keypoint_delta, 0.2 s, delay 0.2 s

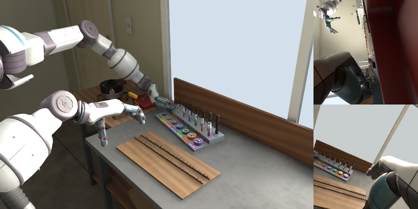R -145 508 857, 27 92 29, 83 -37 42, 119, tips 21 -14 152, 30 130 154, 6 130 154. L 50 735 1481, 89 37 -26, 21 18 96, 0, tips 21 -46 153, 25 -69 155, 9 -56 79. Base. Camera 790, -2 44 90, 100 5 0

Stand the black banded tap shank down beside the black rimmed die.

R500500500t500500500i500500500m500500500 L500500500502501504500499495t500506500i499495500m500500500 B500500500
